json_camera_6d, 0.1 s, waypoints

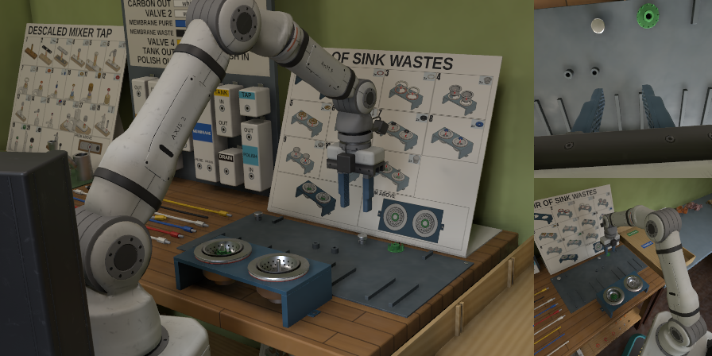R 184 52 1498, 5 95 30, 77 15 -61, 44. Camera 618, -5 -95 -29
{"arm": {"position": [0.184, 0.052, 1.498], "rotation": [0.630, -0.260, 0.731, 0.775, 0.150, -0.614], "gripper": 0.044}}

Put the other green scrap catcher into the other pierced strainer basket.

{"arm": {"position": [0.265, 0.068, 1.534], "rotation": [0.640, -0.259, 0.723, 0.766, 0.149, -0.625], "gripper": 0.044}}
